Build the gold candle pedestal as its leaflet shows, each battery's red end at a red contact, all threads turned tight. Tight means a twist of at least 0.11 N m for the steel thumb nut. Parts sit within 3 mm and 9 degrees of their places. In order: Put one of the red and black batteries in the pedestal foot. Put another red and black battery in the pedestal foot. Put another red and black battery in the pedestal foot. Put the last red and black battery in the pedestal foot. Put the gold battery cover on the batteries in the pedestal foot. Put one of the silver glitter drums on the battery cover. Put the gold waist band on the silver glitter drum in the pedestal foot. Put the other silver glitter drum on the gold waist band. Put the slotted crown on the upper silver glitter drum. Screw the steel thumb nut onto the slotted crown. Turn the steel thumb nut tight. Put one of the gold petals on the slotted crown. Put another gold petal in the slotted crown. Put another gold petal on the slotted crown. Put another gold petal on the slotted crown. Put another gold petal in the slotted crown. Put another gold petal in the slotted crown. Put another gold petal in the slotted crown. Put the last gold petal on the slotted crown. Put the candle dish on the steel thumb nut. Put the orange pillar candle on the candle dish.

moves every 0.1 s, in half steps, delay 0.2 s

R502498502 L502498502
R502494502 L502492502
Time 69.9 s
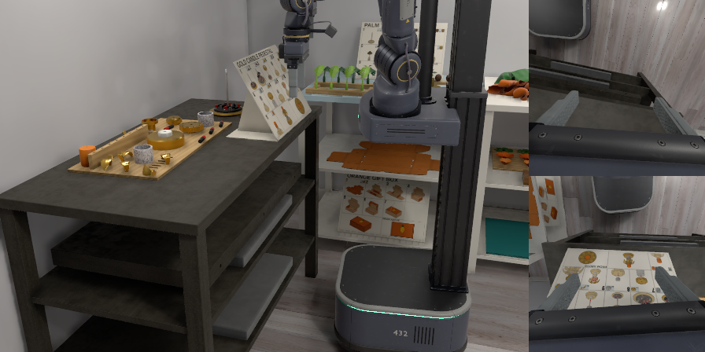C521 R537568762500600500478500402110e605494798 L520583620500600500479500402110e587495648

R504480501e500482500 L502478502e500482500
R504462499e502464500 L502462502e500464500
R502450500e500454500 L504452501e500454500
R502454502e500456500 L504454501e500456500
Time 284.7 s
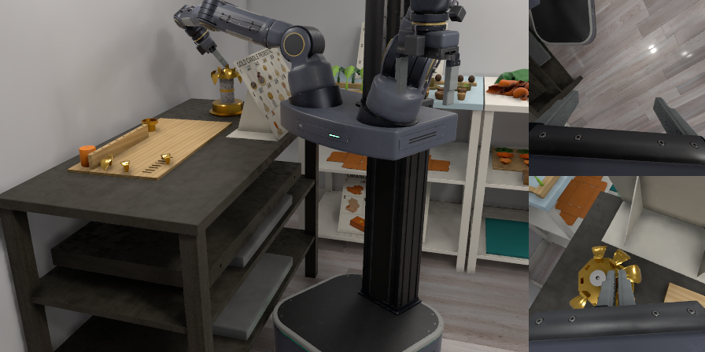C521 R461596810560579510516500401004e458541734 L576567526500600500554500416110e609482592

hold
hold
R501498498
R503496497
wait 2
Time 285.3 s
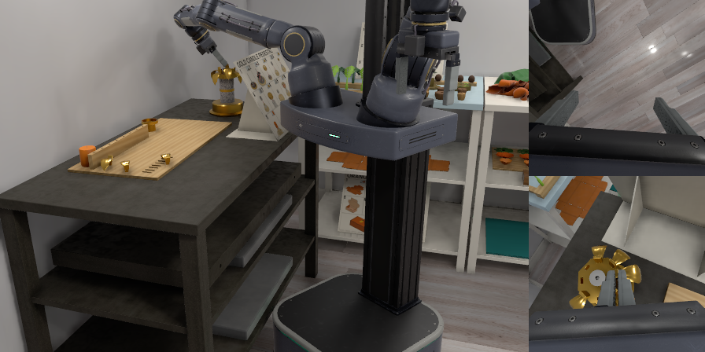C521 R461596810560579510516500401004e458541734 L576567526500600500554500416110e609482592

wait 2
R502502499
R502504499
R501508498
R499510498
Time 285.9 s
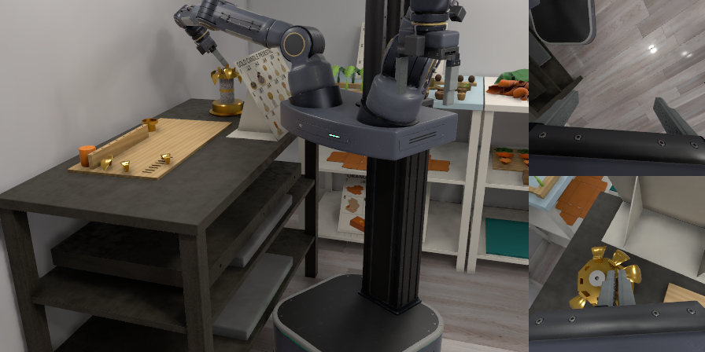C521 R461596810560579510516500401004e458541733 L576567526500600500554500416110e609482592

R500510500
R502510499
R504510499
R504510499
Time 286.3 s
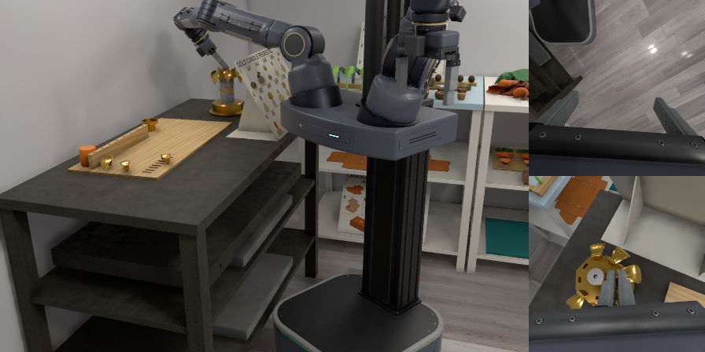C521 R460598810560579510516500401004e457542733 L576567526500600500554500416110e609482592

R502510499
R502508499
hold
hold
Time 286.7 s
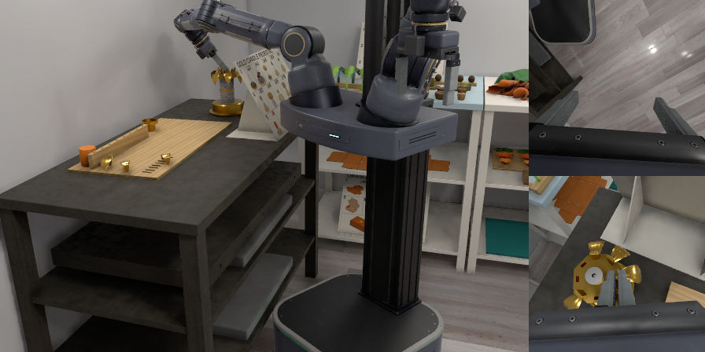C521 R460600810560579510516500401004e457543733 L576567526500600500554500416110e609482592

R502502499500500500510
R502502499500500500509
hold
hold
hold
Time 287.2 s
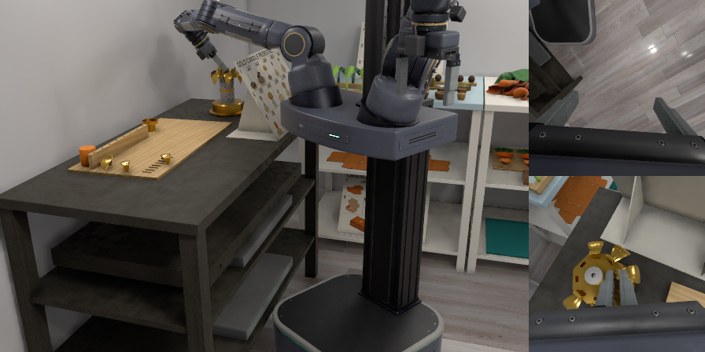C521 R460601810560579510516500401014e457543733 L576567526500600500554500416110e609482592

hold
R502492499
R502482499
R499476490e496490493
R491474476497502503500e494486481
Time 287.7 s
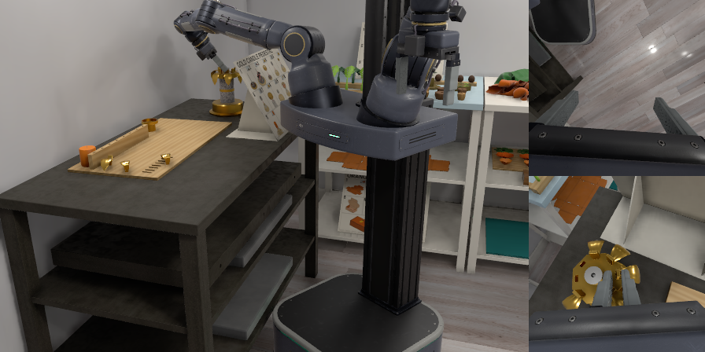C521 R460601810560579510516500401013e457543733 L576567526500600500554500416110e609482592

R478480454496504507500
R465488433495506510500
R454504411493506512500
R445516395492508515500
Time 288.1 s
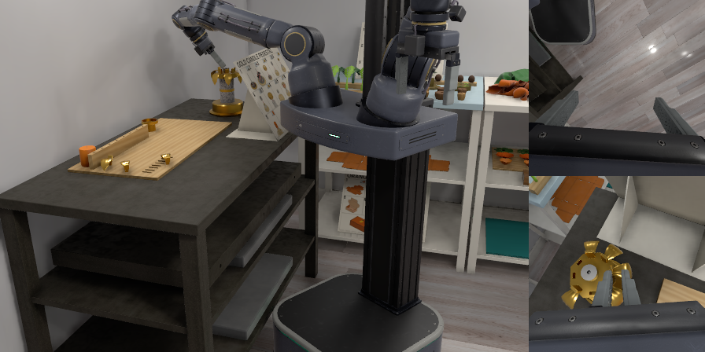C521 R457596803558581507514499401013e455538727 L576566526500600500554500416110e609482592

R440524384490508516500e485470429
R439526383490510516500e488476433
R439526383490510516503e492478438
R437526383488510516500e495478443
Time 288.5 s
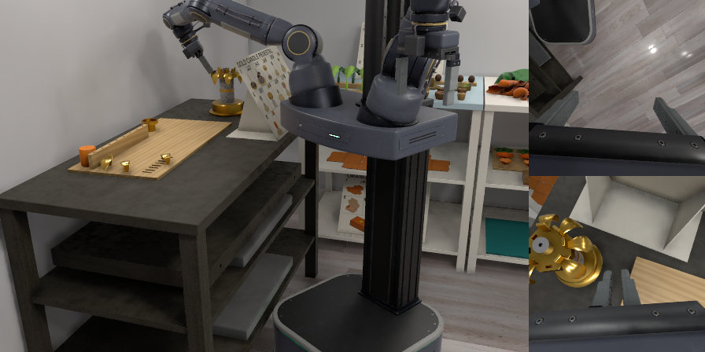C521 R447599784550586501510495401013e453532716 L576567526500600500554500416110e609482592

R440526385488508516500e498480446
R437526383488508516500e499482448
R440524386488510516500e500486452
R438522385488510516500e501488454
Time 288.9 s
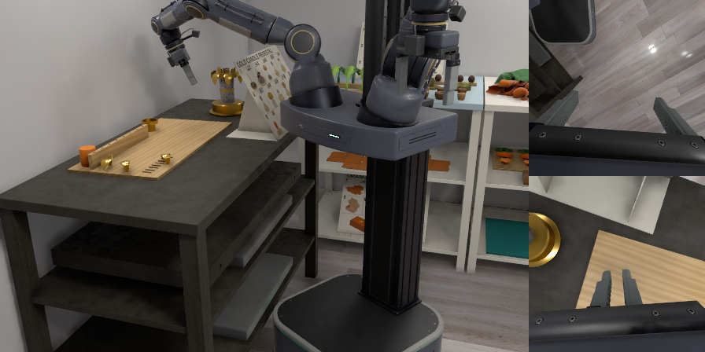C521 R433605760540591491504488401016e452528703 L576567526500600500554500416110e609482592

R440524386488510514500e501494456
R437526383488510514500
R438526385488510514500
R437524383488508516500
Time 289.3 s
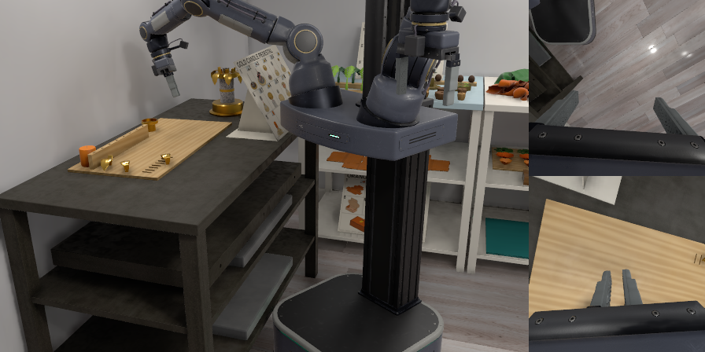C521 R420611736529594481499481402016e452525693 L576567526500600500554500416110e609482592

R437522383488508516500e499506461
R439522387488510514500e497512463
R438524385488510514500e495516464
R439522387486510515500e496518466
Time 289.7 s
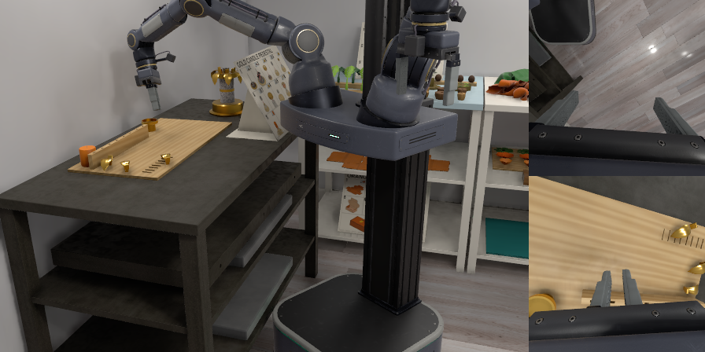C521 R407616712518594472495472404016e452525685 L576567526500600500554500416110e609482592

R439524387486510515500
R438526385486510515500
R443528396488508514500
R452530410489506512500
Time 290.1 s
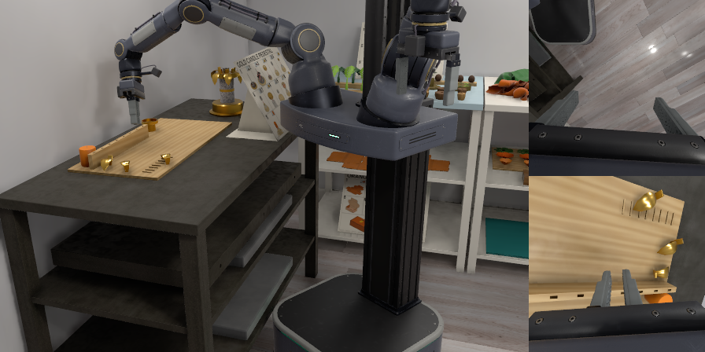C521 R393621687506592462492463408016e451530678 L576567526500600500554500416110e609482592

R463526432490506509500
R473522454494506508500
R486512475
R495504489499500502500
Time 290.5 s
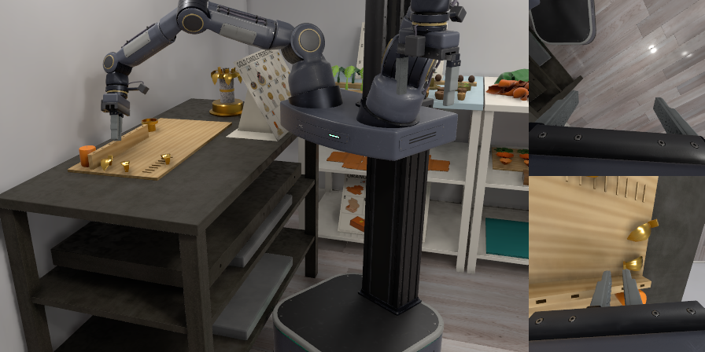C521 R383628668497589455490455411016e449536674 L576567526500600500554500416110e609482592

hold
hold
hold
hold
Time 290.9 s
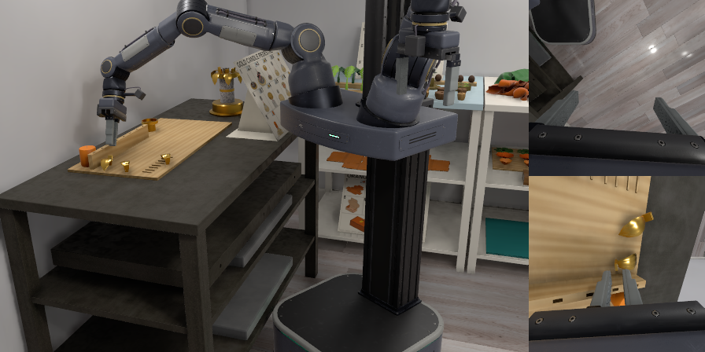C521 R381629665495588454490453412016e449538674 L576567526500600500554500416110e609482592

hold
R503498503
hold
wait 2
R501506498e498512492
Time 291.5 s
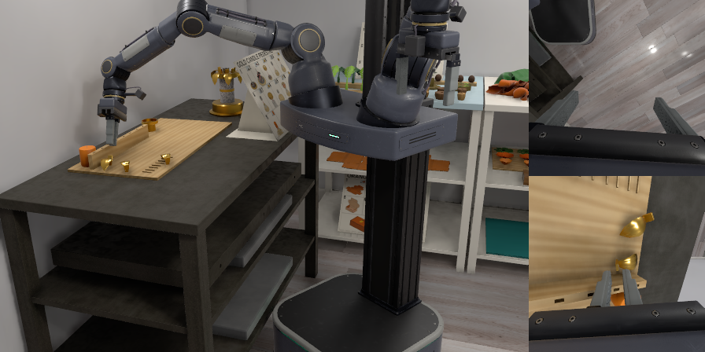C521 R381629665495588454490453412016e449537674 L576567526500600500554500416110e609482592

R500516492
R499530484
R498536480
R499534484
R500522487
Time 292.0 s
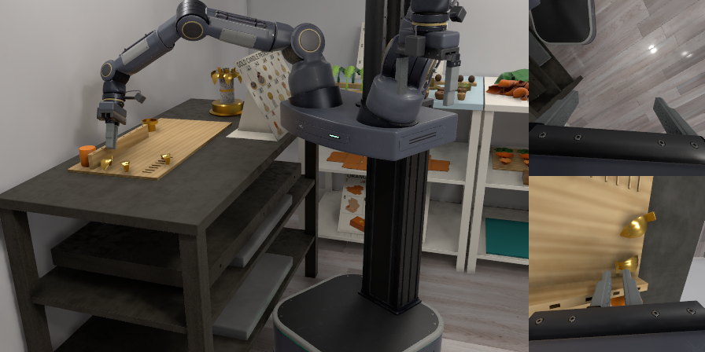C521 R381633663495588454490453412016e448540672 L576567526500600500554500416110e609482592

R502510493501500502500
R501502498
hold
R501498502500500500484
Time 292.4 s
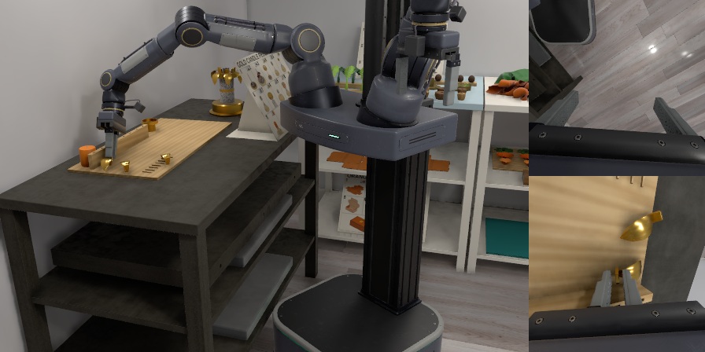C521 R380638660495589454490454412016e448544671 L576567526500600500554500416110e609482592

hold
R502498501
hold
hold
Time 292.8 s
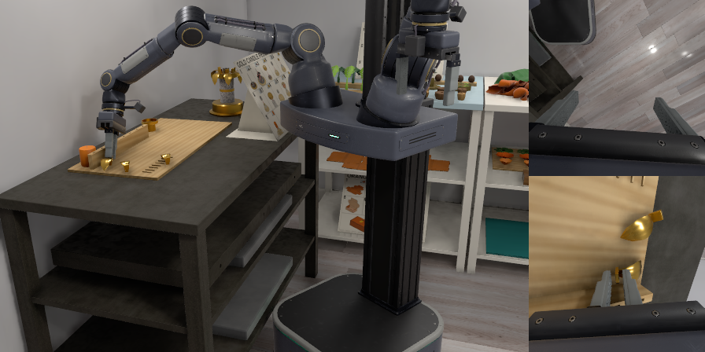C521 R380638660495589454490454412016e448544671 L576567526500600500554500416110e609482592

hold
hold
hold
R501490502
R503480503
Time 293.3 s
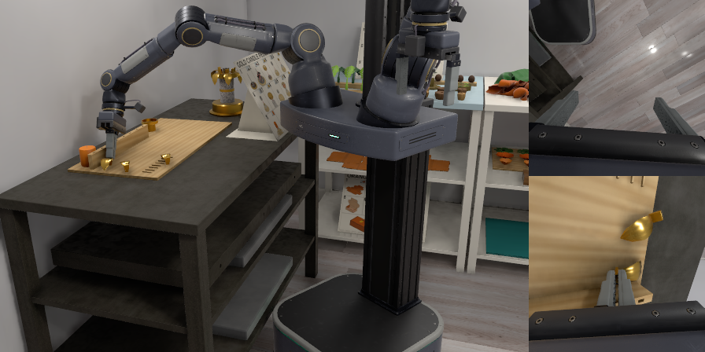C521 R380638660495589454490454412004e448544671 L576567526500600500554500416110e609482592

R505462511500504500500
R511448522502506499500
R519438540504510499500
R527436561506516498500e523438499
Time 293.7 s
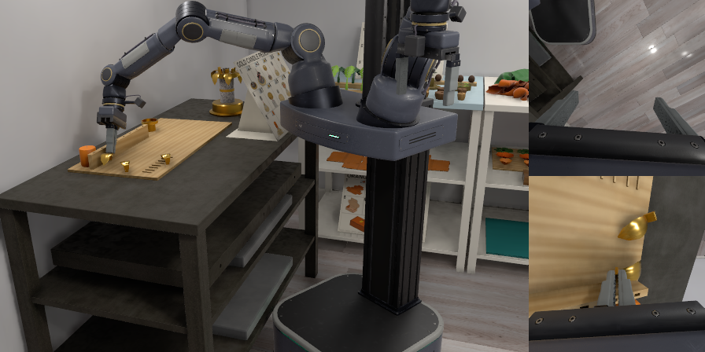C521 R381632663494589455488454412004e449538671 L576567526500600500554500416110e609482592

R534440584508522498500
R539450601510524497500
R541464609510524497500
R543472614510524497500
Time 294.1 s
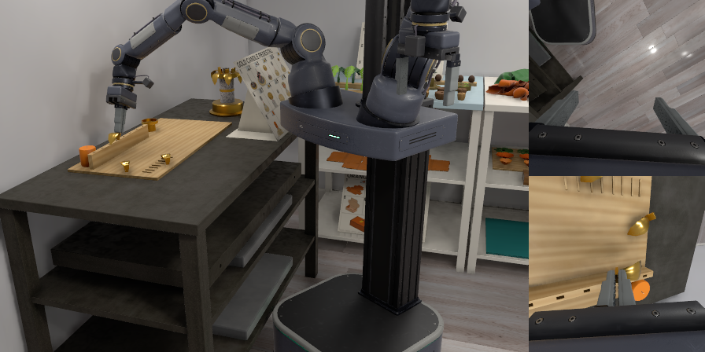C521 R386621676489591459477458412004e453528672 L576567526500600500554500416110e609482592

R544476618509526495500e511470528
R544476618509526495500e508478527
R544476618509526495500e507482531
R547476620509526495500e507484536
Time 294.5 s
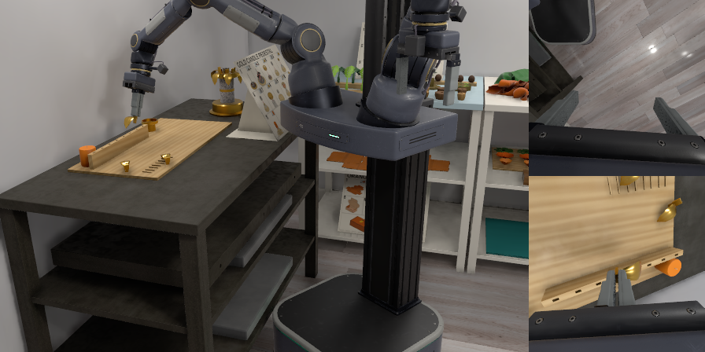C521 R395615700485593468461464415004e457518678 L576567526500600500554500416110e609482592

R546476618508526493500e503490537
R544476618508526493500e501492539
R546476618508526493500e500498542
R546476616506524494500e498502542
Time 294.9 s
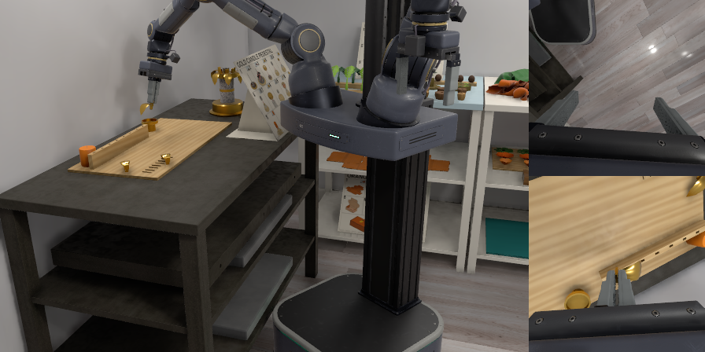C521 R404610724483596477444471422004e458515685 L576567526500600500554500416110e609482592

R546476618506524494500e497506545
R547474620506526494500e496510549
R546476616506526494500e497514551
R549476619508526493500e496518556
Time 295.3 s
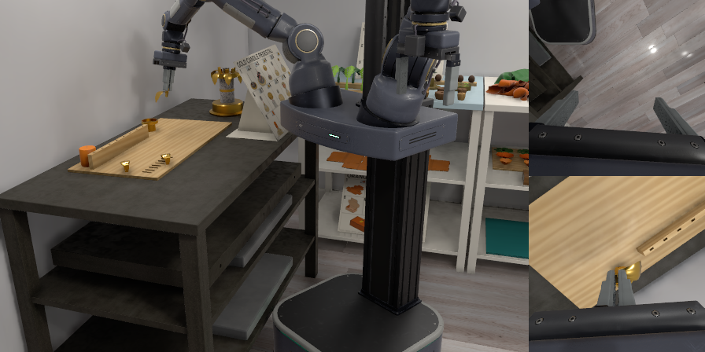C521 R414606749484597484430478433004e458515695 L576567526500600500554500416110e609482592

R549474619506526492500e498522561
R549474619506526492500e499528567
R548476617506526492500e503532570
R548476615506526492500e506534575
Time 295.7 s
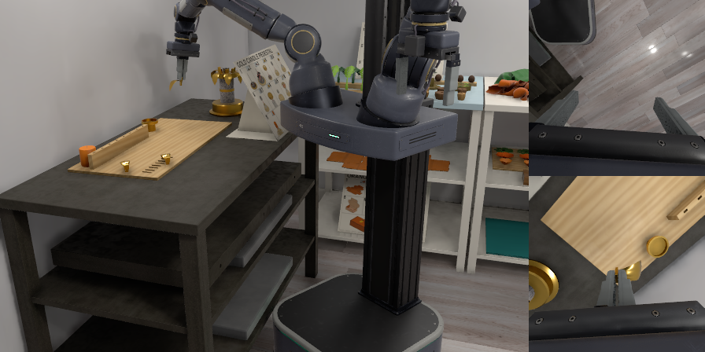C521 R423600773487599491417485447004e457518707 L576567526500600500554500416110e609482592

R548476615504526493500e512538582
R549478613504526493500e520540586
R559484603504526493500e525538582
R565492589504524493500e528534571
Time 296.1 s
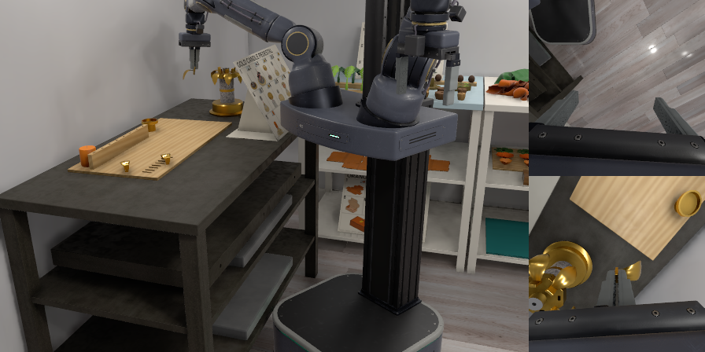C521 R434595801493600497407493465004e460528727 L576567526500600500554500416110e609482592

R566502566502522493500
R562508546502518493500
R552510526503514495500
R539510511501510498500
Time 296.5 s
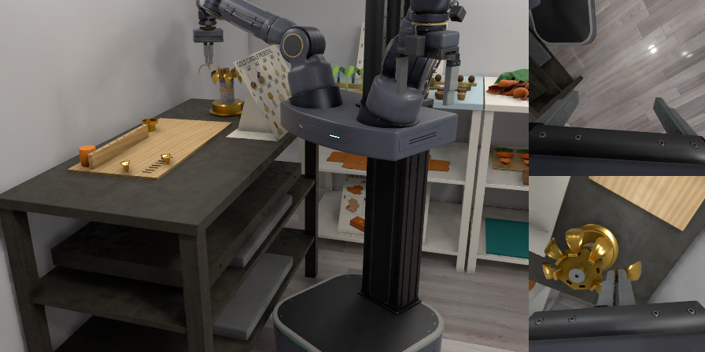C521 R447595815498600499402498480004e465534739 L576567526500600500554500416110e609482592

R521506502
hold
hold
R502498499
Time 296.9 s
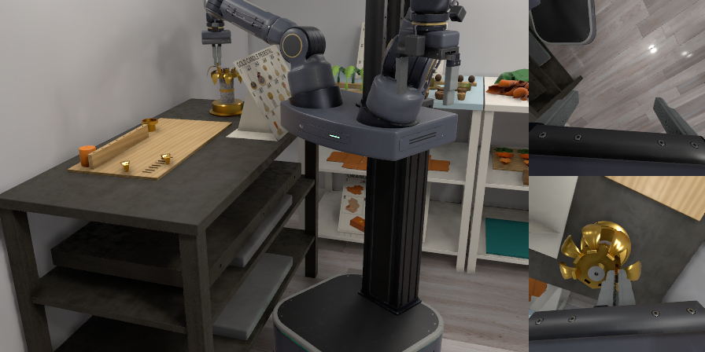C521 R452597817500600500401500485004e465534740 L576567526500600500554500416110e609482592

hold
hold
R501498498
hold
R501498498
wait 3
R502502499
R502504499
R501508498
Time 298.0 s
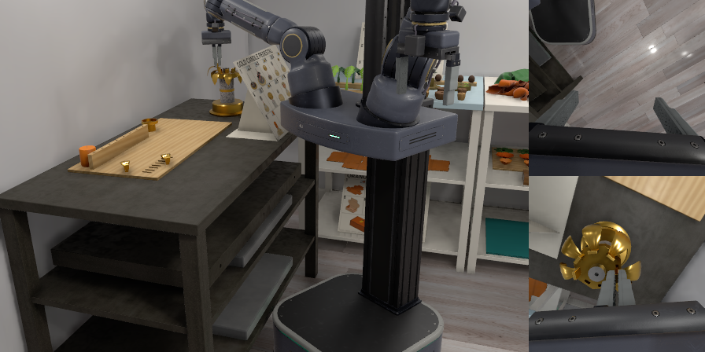C521 R452597817500600500401500484004e465533740 L576567526500600500554500416110e609482592

R499508498
R499510498
R502510499
R502510499
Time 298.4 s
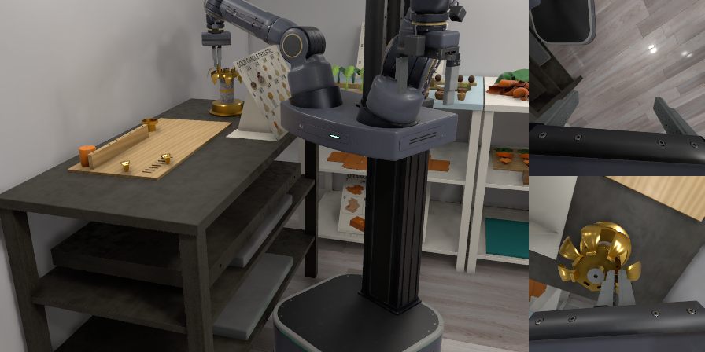C521 R452599817500600500401500484004e465534740 L576567526500600500554500416110e609482592

R502510499
R502510499
R502506499
hold
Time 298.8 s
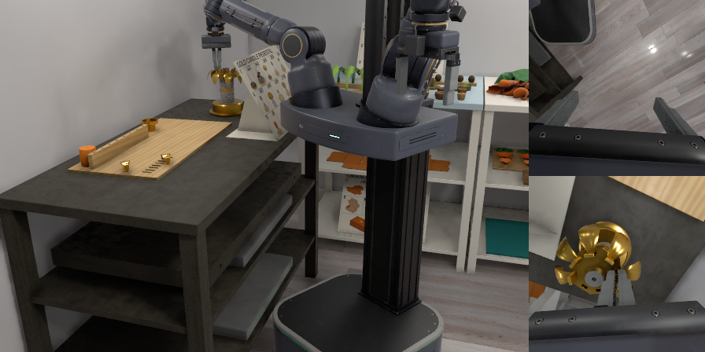C521 R452601817500600500401500484004e464535740 L576567526500600500554500416110e609482592

hold
R502500499500500500510
R502500499500500500509
hold
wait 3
